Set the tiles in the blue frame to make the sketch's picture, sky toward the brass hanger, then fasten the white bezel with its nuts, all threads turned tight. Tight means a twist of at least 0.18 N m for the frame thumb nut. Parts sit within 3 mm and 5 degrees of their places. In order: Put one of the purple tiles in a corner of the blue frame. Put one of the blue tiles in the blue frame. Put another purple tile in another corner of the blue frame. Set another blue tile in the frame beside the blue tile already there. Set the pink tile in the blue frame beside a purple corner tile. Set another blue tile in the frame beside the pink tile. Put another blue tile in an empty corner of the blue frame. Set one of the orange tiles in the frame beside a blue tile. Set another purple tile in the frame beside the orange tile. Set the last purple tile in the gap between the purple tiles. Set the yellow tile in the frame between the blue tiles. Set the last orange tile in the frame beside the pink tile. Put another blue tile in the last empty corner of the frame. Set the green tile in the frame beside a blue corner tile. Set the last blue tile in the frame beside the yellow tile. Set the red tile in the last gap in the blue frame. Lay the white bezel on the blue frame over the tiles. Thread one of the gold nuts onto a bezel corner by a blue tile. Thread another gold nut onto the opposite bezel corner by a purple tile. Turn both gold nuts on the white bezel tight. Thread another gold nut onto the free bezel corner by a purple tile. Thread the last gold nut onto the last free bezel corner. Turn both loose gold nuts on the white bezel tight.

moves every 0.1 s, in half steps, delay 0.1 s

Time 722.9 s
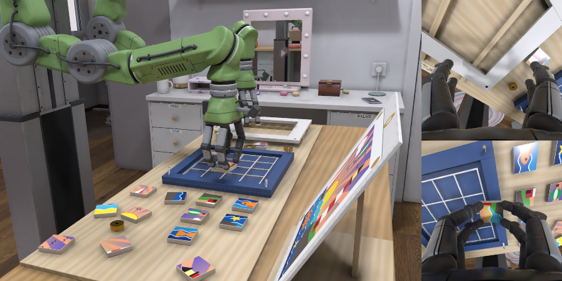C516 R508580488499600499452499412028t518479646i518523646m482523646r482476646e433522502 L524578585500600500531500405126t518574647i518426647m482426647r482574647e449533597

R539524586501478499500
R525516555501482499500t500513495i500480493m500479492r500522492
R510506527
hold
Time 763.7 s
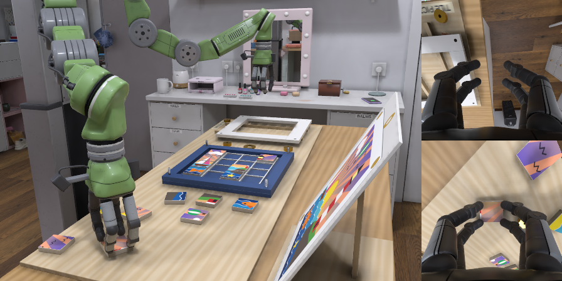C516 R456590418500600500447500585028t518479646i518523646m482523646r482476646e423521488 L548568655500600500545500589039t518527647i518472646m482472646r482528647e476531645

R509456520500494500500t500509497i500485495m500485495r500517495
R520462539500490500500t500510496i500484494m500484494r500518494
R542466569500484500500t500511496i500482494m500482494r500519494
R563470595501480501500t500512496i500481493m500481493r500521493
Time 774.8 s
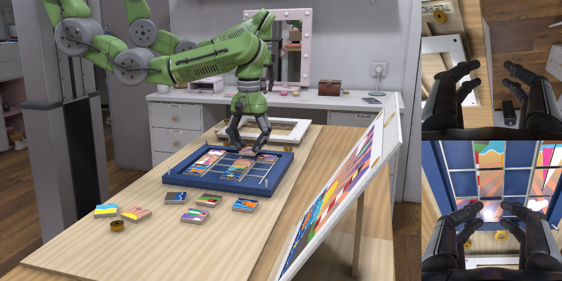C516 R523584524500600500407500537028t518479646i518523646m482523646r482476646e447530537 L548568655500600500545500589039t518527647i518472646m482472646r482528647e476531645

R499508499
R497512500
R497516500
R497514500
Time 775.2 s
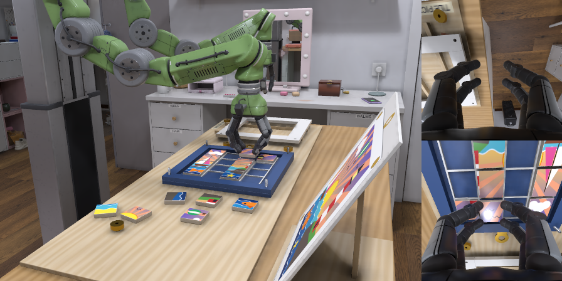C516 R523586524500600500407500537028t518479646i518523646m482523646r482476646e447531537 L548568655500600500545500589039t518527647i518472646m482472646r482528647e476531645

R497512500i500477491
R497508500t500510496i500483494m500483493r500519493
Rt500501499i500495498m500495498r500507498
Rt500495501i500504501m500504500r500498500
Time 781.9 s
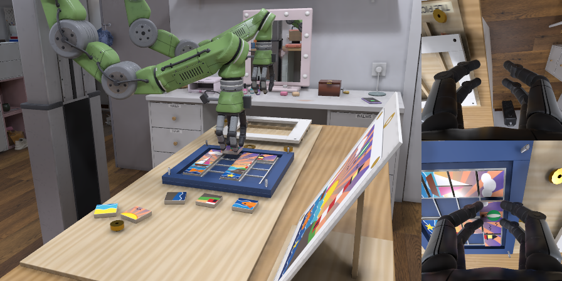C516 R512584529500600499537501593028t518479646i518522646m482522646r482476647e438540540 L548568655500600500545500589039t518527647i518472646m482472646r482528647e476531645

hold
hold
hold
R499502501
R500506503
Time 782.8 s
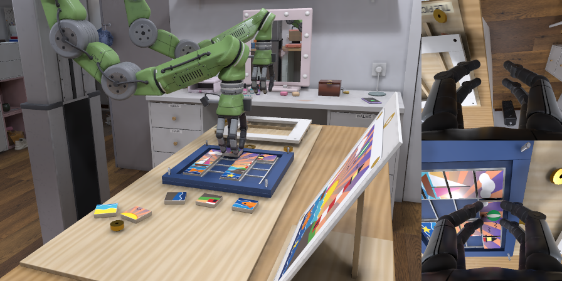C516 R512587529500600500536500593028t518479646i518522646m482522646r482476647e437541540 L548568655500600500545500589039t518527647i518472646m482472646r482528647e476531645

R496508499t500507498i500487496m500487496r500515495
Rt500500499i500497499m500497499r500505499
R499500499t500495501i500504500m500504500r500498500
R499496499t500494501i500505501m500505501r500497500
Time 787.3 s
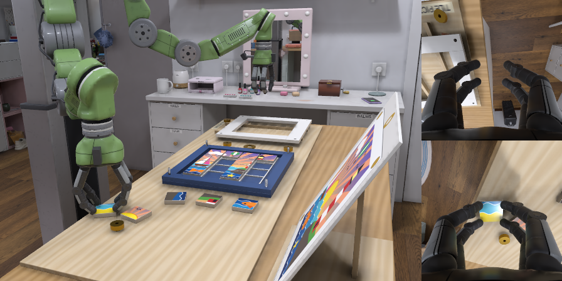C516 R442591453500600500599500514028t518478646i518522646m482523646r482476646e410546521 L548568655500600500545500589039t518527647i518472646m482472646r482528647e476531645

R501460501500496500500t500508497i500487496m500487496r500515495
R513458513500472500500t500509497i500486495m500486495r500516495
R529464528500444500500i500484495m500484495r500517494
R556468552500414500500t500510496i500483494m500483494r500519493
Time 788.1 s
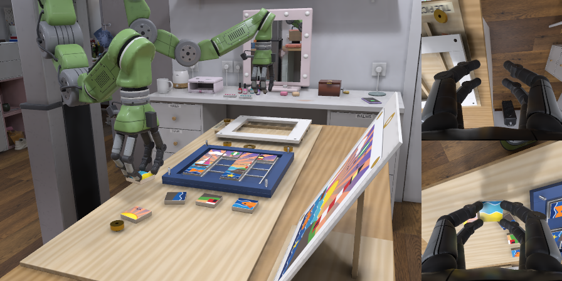C516 R465579473500600499541501591028t518478646i518522646m482522646r482476646e415540527 L548568655500600500545500589039t518527647i518472646m482472646r482528647e476531645

R604500591501384499500t500515494i500477491m500477491r500525490
R603498589501384499500
R603502589501384499500
R599512585501384499500
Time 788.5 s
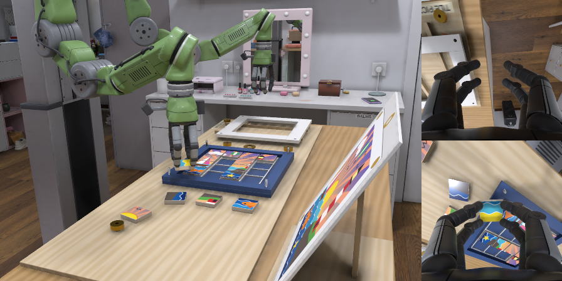C516 R487579492499600500459500591028t518478646i518522646m482522646r482476646e423536530 L548568655500600500545500589039t518527647i518472646m482472646r482528647e476531645

R590524579501388499500
R569524561500404497500
R544516540501424496500
R519506518501458496500
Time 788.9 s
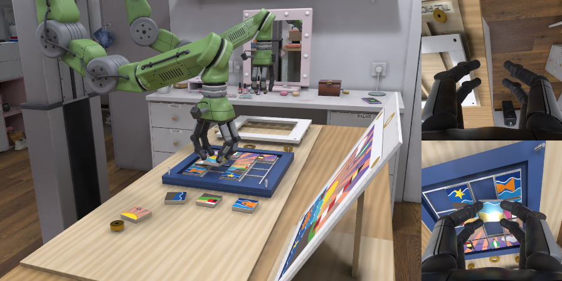C516 R502584505499600500409499542028t518478646i518522646m482522646r482476646e431534533 L548568655500600500545500589039t518527647i518472646m482472646r482528647e476531645

R504500504500486497500
hold
hold
hold
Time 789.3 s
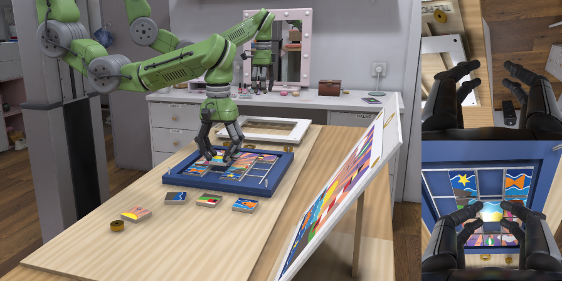C516 R503584506500600500407500536028t518478646i518522646m482522646r482476646e432534533 L548568655500600500545500589039t518527647i518472646m482472646r482528647e476531645

hold
R497502500
R497506500
R496512499
R497516500
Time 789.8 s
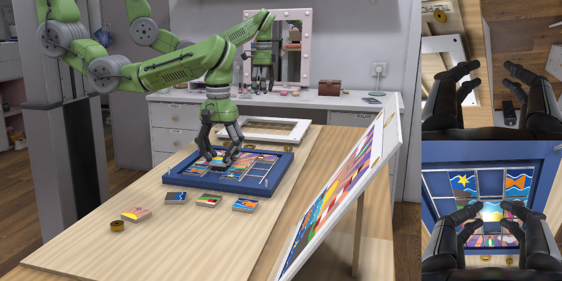C516 R503585506500600500407500536028t518478646i518522646m482522646r482476646e431535533 L548568655500600500545500589039t518527647i518472646m482472646r482528647e476531645

R497514500
R497512500t500514495i500478491m500478491r500524491
R497508500t500510497i500484494m500484494r500518494
Rt500501499i500496498m500496498r500506498
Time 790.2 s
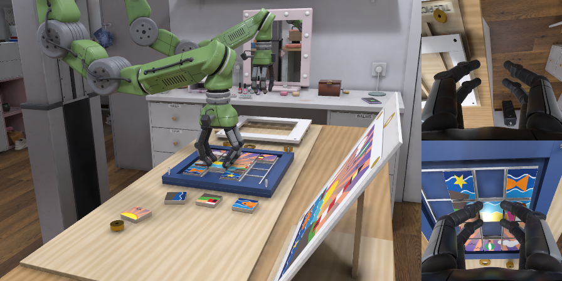C516 R503588506500600500407500537028t518478646i518522646m482522646r482476646e431536533 L548568655500600500545500589039t518527647i518472646m482472646r482528647e476531645

Rt500495501i500504501m500504501r500498500
R499498499t500494501i500506501m500505501r500497500
R499486499t500494501i500506501m500506501r500496500
R497474497i500505500m500506500
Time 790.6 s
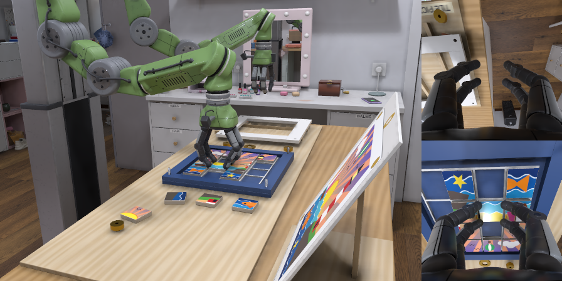C516 R503588506500600500407500537034t518475646i518525646m482525646r482474646e431535533 L548568655500600500545500589039t518527647i518472646m482472646r482528647e476531645

R487468487500502500500t500496500i500504500m500505500r500496500
R473470471500506500500m500503500
R454470444501508501500m500501500
R438472420501510501500
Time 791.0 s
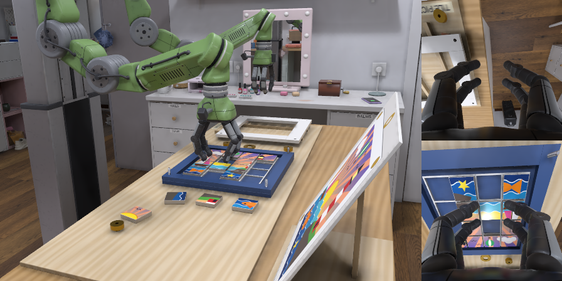C516 R499582502500600500408501539044t518470647i518530647m482530647r482470646e429534531 L548568655500600500545500589039t518527647i518472646m482472646r482528647e476531645

R428484408500512500500
R422494402500512500500
R422498399499510501500
R424500401499510501500
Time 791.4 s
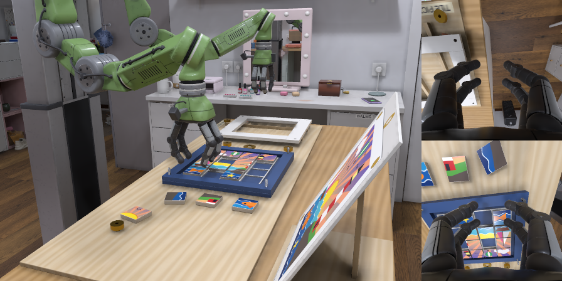C516 R485579482501600500412501547044t518470647i518530647m482530647r482470646e423533526 L548568655500600500545500589039t518527647i518472646m482472646r482528647e476531645

R424502401499512501500
R422504402499512501500
R425512405499512501500
R431524413499510501500
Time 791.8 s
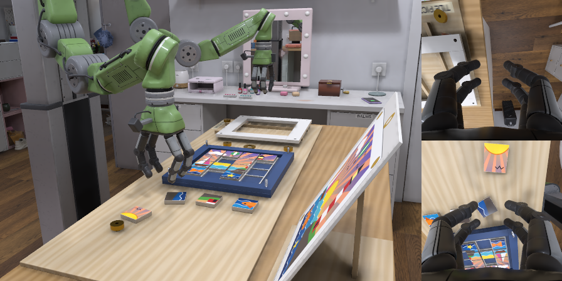C516 R469580461500600500416500554044t518470647i518530647m482530647r482470646e420532518 L548568655500600500545500589039t518527647i518472646m482472646r482528647e476531645

R447522434499508501500
R466514458497508500500
R484506482
R496500496
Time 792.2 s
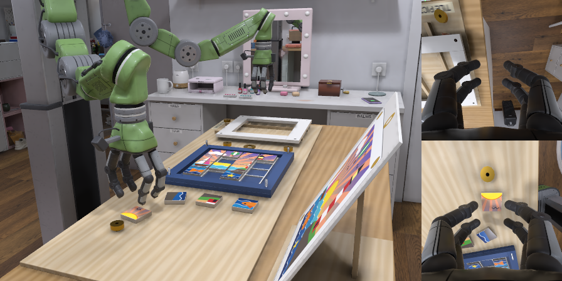C516 R459584448500600500419500559044t518470647i518530647m482530647r482470646e418532513 L548568655500600500545500589039t518527647i518472646m482472646r482528647e476531645

R499498501500500500500
hold
hold
R499520501
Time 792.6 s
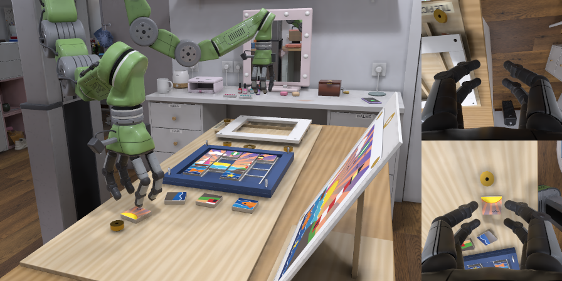C516 R459584448500600500419500559044t518470647i518530647m482530647r482470646e418532513 L548568655500600500545500589039t518527647i518472646m482472646r482528647e476531645

R497540500
R497538500
R499524501t500503500i500497500m500497500r500502500
R499512501t500505500i500495500m500495500r500505500
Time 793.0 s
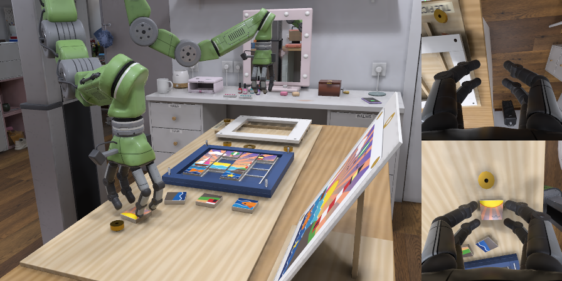C516 R459591448500600500419500559044t518470647i518530647m482530647r482470646e418534513 L548568655500600500545500589039t518527647i518472646m482472646r482528647e476531645

R499504501
Rt500505500i500495500m500495500r500504500
Rt500501500i500498500m500498500r500501500
Rt500506498i500491497m500491497r500508498
Rr500508498
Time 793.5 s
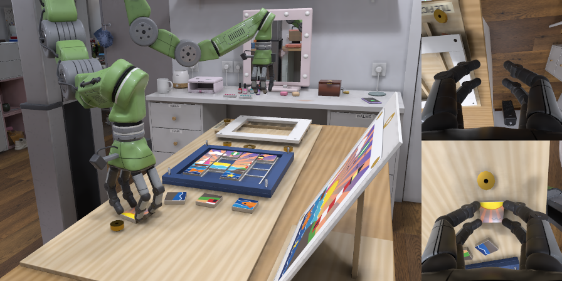C516 R459592448500600500419500559037t518474647i518527647m482527647r482473647e418534513 L548568655500600500545500589039t518527647i518472646m482472646r482528647e476531645

Rt500507498i500490498m500491498r500509498
Ri500492498m500492498r500508498
R497496500t500504499i500491498m500491498r500509498
R497488500t500505499i500490497m500490497r500511497
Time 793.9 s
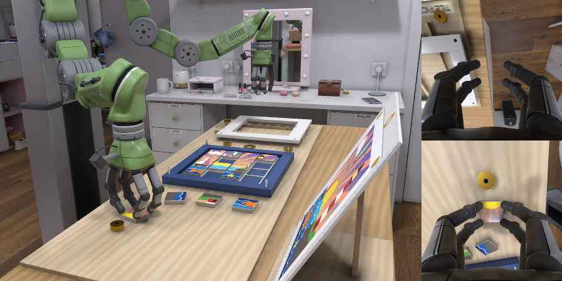C516 R459591448500600500419500559028t518478645i518523646m482523646r482476646e418534513 L548568655500600500545500589039t518527647i518472646m482472646r482528647e476531645

R497472500t500506499i500489497m500489497r500513497
R501460504t500507498i500487496m500487496r500514496
R510458518500498500500t500508497i500486496m500486496r500516495
R523462536500494500500t500509496i500485495m500485495r500517494
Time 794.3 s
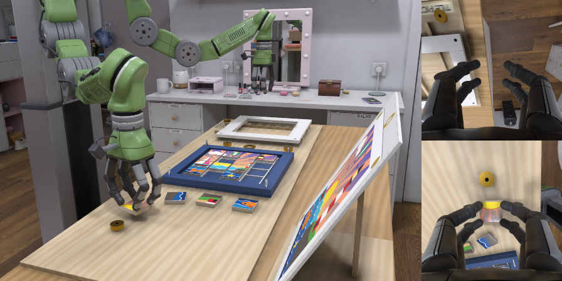C516 R460585449500600500419500559028t518478646i518522646m482522646r482475646e418533514 L548568655500600500545500589039t518527647i518472646m482472646r482528647e476531645

R545466566500492500500t500510497i500484495m500484495r500518494
R565470594500490500500t500511496i500482494m500482494r500520493
R578482612500488500500t500512496i500481493m500481493r500521493
R582492619501488501500t500513495i500480492m500480492r500522492
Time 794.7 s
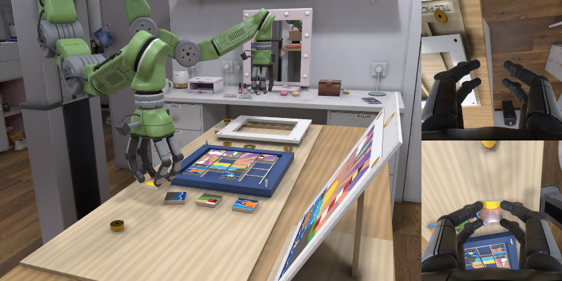C516 R472579467500600499415501553028t518478646i518522646m482522646r482475646e420533522 L548568655500600500545500589039t518527647i518472646m482472646r482528647e476531645

R584498621503488500500t500514495i500478492m500478492r500523492
R584500621501488499500i500477491m500477491r500525491
R582500619501488499500t500516494i500476490m500476490r500526490
R582502619503490500500
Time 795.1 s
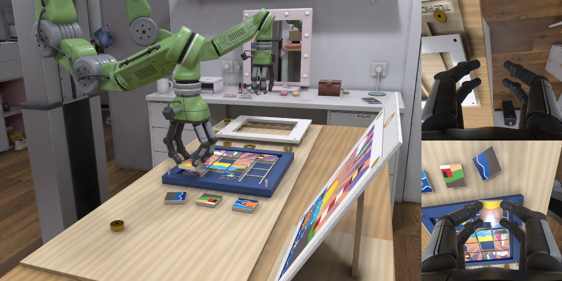C516 R490579492500600499411500545028t518478646i518522646m482522646r482475646e425534530 L548568655500600500545500589039t518527647i518472646m482472646r482528647e476531645

R579514616503490500500t500515494
R572526607501488499500
R555524581501490499500
R536516552503492497500
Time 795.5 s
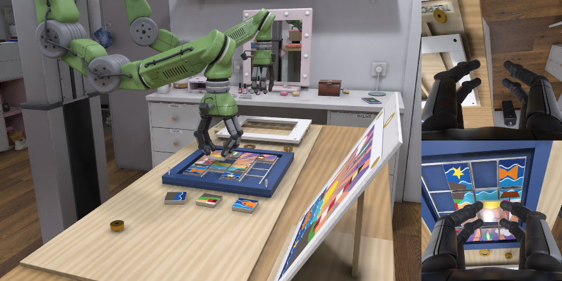C516 R505583514499600499408499538028t518478646i518522646m482522646r482475646e433534536 L548568655500600500545500589039t518527647i518472646m482472646r482528647e476531645

R516508524
hold
R497498500
hold
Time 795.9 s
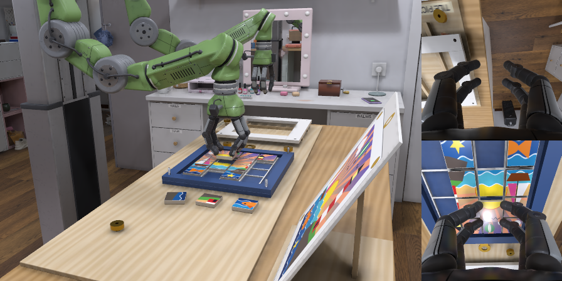C516 R507584517500600500407500536028t518478646i518522646m482522646r482475646e434535536 L548568655500600500545500589039t518527647i518472646m482472646r482528647e476531645

hold
R497502500
R496506499
R494512500
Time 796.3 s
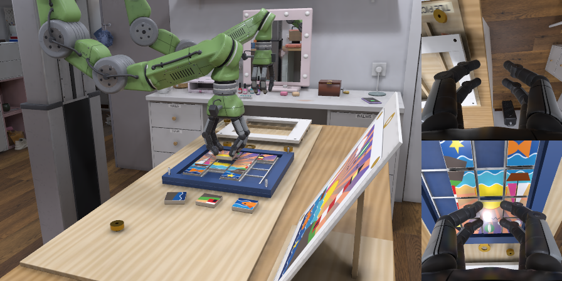C516 R507585517500600500407500536028t518478646i518522646m482522646r482475646e433535537 L548568655500600500545500589039t518527647i518472646m482472646r482528647e476531645

R497514500
R497514500
R499512499i500477491m500477491r500525491
R499508499t500510497i500483494m500483494r500519494
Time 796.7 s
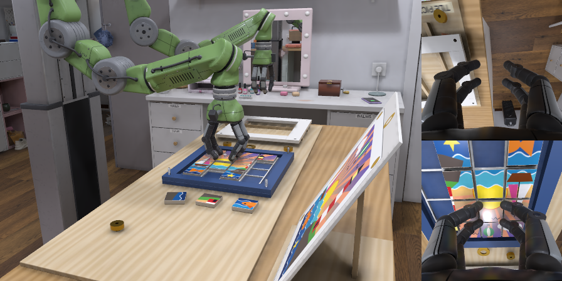C516 R507588517500600500407500536028t518478646i518522646m482522646r482475646e433536537 L548568655500600500545500589039t518527647i518472646m482472646r482528647e476531645

R497504500t500501499i500495498m500496498r500507498
Rt500495501i500504501m500504501r500498500
R497496500t500494501i500506501m500506501r500497500
R497486500t500494501i500507501m500507501r500496500
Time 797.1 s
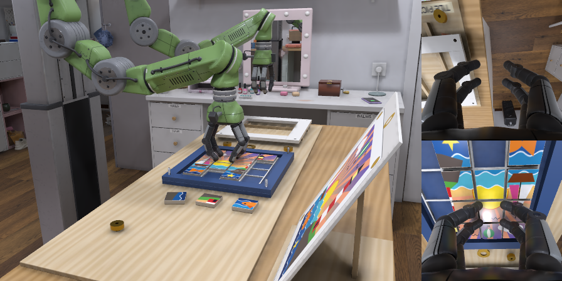C516 R507588517500600500407500536033t518475646i518524646m482524646r482475646e433536537 L548568655500600500545500589039t518527647i518472646m482472646r482528647e476531645

R496474496500502500500m500505500
R490470485500516500500t500497500i500504500m500504500r500497500
R478470468500532500500i500502500m500502500
R462470441500548500500
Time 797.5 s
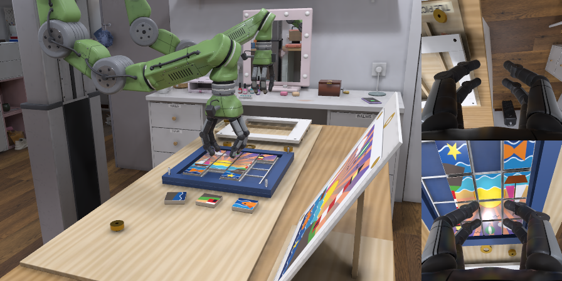C516 R505583514500600500412500547043t518471647i518530647m482530647r482471646e432535536 L548568655500600500545500589039t518527647i518472646m482472646r482528647e476531645

R448472416500558500500
R439482402500564500500
R435494395500566503500
R435500392500564503500
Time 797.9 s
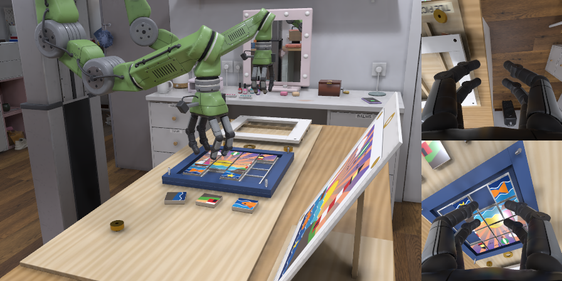C516 R494579495501600500441500581043t518470647i518530647m482530647r482470646e427535530 L548568655500600500545500589039t518527647i518472646m482472646r482528647e476531645

R436504393499564501500
R439514399499564501500
R442524407499562501500
R454522430499554501500
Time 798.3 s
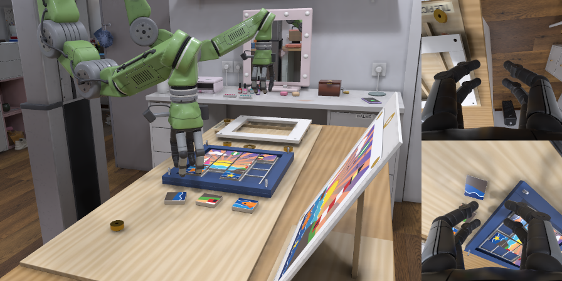C516 R481582473500600501484499599043t518470647i518530647m482530647r482470646e424536522 L548568655500600500545500589039t518527647i518472646m482472646r482528647e476531645

R471514455499542499500
R487506479499524499500
R494500494
R499498501499500501500
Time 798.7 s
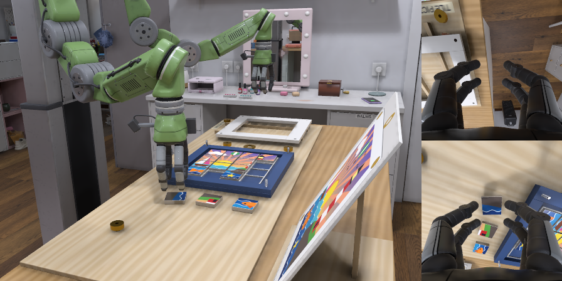C516 R477584467501600500504500600043t518470647i518530647m482530647r482470646e424537520 L548568655500600500545500589039t518527647i518472646m482472646r482528647e476531645

hold
R499502501
R499520501
R497538500
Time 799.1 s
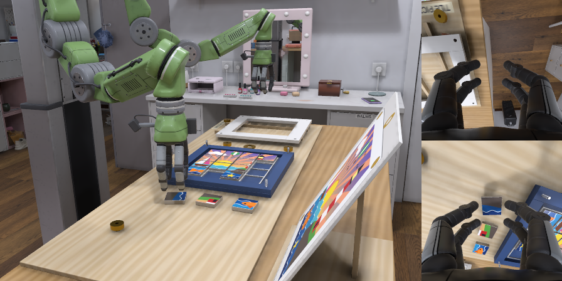C516 R477586467500600500504500600043t518470647i518530647m482530647r482470646e424538520 L548568655500600500545500589039t518527647i518472646m482472646r482528647e476531645

R497536500
R497524500t500503500i500497500m500497500r500502500
R499512501t500505500i500495500m500495500r500505500
R499504501t500505500i500495500m500495500
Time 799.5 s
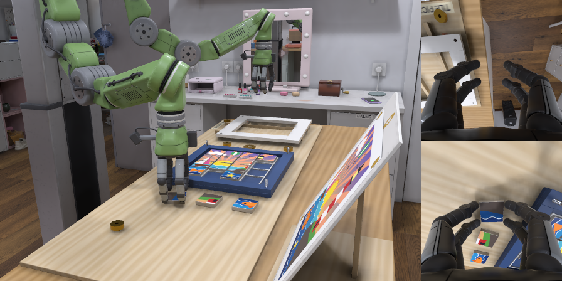C516 R477592467500600500504500600039t518473647i518528647m482528647r482472646e423540521 L548568655500600500545500589039t518527647i518472646m482472646r482528647e476531645

R499500501t500505500i500495500m500495500r500505500
Rt500501500i500498500m500498500r500501500
Rt500506498i500491497m500491497r500508498
R497502500
Rt500507498i500490497m500490497r500509497
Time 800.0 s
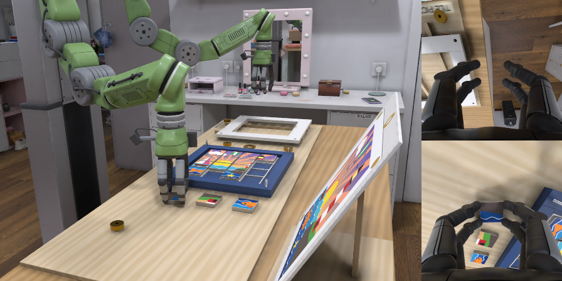C516 R478591467500600500504500600030t518477646i518524646m482523646r482476646e423540521 L548568655500600500545500589039t518527647i518472646m482472646r482528647e476531645

R497502500t500504499i500491498m500491498r500509498
R497496500t500505499i500490498m500490498r500511498
R497488500t500506499i500488497m500488497r500512497
R497472500t500507498i500487496m500487496r500514496
R500460500500504500500t500508497i500486495m500486495r500516495
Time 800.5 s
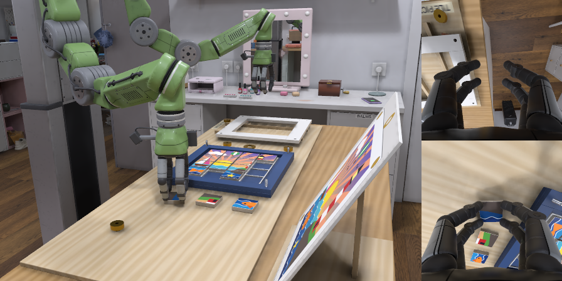C516 R477590467500600500504500600028t518478646i518522646m482522646r482476647e423539521 L548568655500600500545500589039t518527647i518472646m482472646r482528647e476531645

R511458506500524500500t500509497i500485495m500485495r500517495
R527464512500550500500t500510496i500483494m500483494r500518494
R550466523500574500500t500511496i500482493m500482493r500520493
R571470530500590500500t500512496i500481493m500481493r500521493
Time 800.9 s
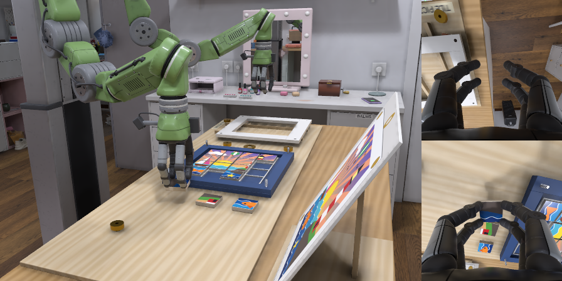C516 R481582469500600500528500596028t518478646i518522646m482522646r482476647e427537519 L548568655500600500545500589039t518527647i518472646m482472646r482528647e476531645

R585480536500598500500t500513495i500479492m500480492r500522492
R590492537501600499500i500480492
R590502540501600499500
R590508540500600497500
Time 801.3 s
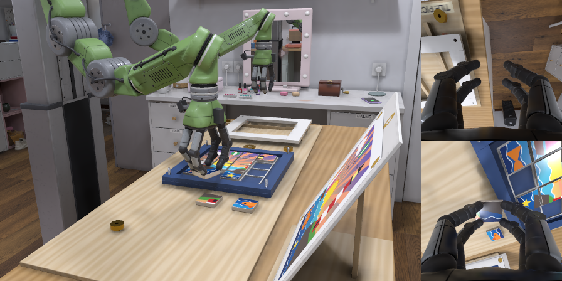C516 R500579476499600500584501554028t518478646i518522646m482522646r482476647e440533518 L548568655500600500545500589039t518527647i518472646m482472646r482528647e476531645

R585516538500600497500i500480493m500480493
R578520534500598497500
R558516526500584497500
R538510518500564497500
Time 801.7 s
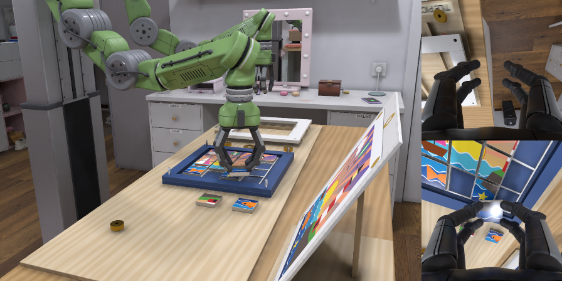C516 R518583484499600500599501486028t518479646i518522646m482522646r482476647e451528519 L548568655500600500545500589039t518527647i518472646m482472646r482528647e476531645

R517504508500536497500
Rt500512496i500481493m500481493r500520493
hold
R496498499499500499500
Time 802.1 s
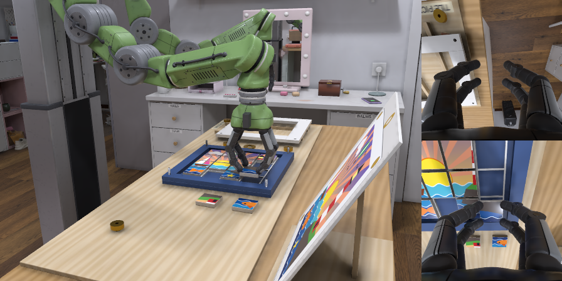C516 R521584485500600500593501464028t518479646i518522646m482522646r482476647e452527519 L548568655500600500545500589039t518527647i518472646m482472646r482528647e476531645

hold
Rt500511496i500482493m500482493
hold
R499502499
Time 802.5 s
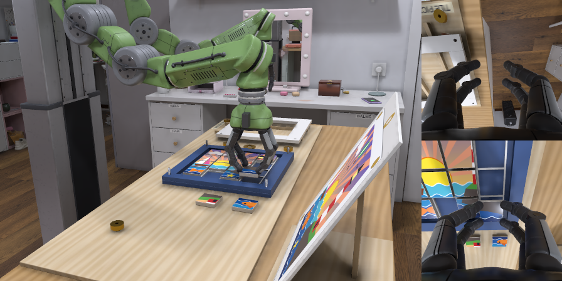C516 R521584485500600500593500464028t518479646i518522646m482522646r482476647e452527519 L548568655500600500545500589039t518527647i518472646m482472646r482528647e476531645

R499506499
R499510499
R497514500
R497516500
